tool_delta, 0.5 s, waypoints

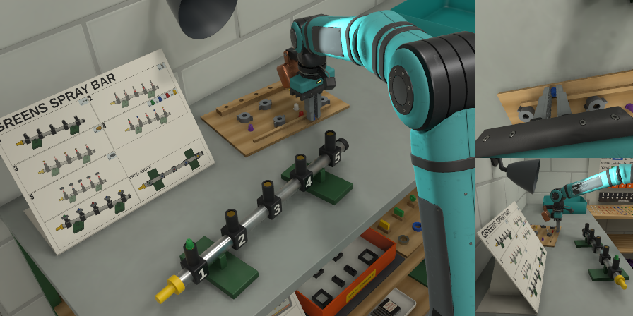R 120 754 1136, 1 100 0, -82 0 -58, 11. Base. Camera 782, -6 61 79, 99 10 0

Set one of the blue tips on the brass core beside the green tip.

R507511460500500500498 B500500500
